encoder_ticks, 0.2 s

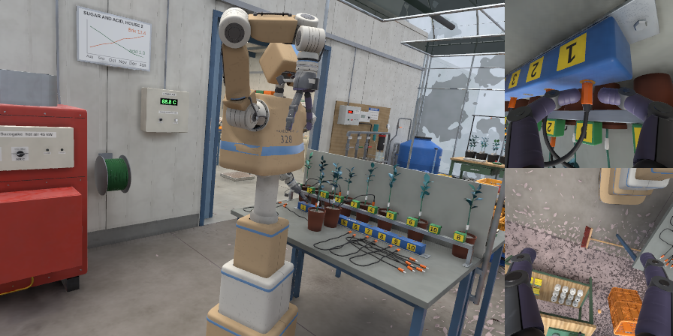R joints -4 146 32 109 -83 59 43, 273 -363 582, 0 0 -100, 0 100 0, 126, tips 0 -74 146, 0 74 147. L joints -44 43 -60 25 66 6 41, -52 681 60, 59 39 -71, -60 79 -7, 19, tips 0 18 129, 0 -17 131. Torso joints 679. Base. Camera 648 -1255 625, -49 85 -18, 85 52 9
1997,3714,2413,3289,1099,2723,2532,126,0,-74,146,0,74,147,1544,2535,1365,2329,2795,2114,2515,19,0,18,129,0,-17,131,679,0,0,2048

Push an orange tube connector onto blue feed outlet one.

1997,3714,2414,3289,1099,2722,2533,126,0,-74,146,0,74,147,1535,2519,1385,2394,2833,2006,2483,20,0,18,130,0,-19,131,679,0,0,2048
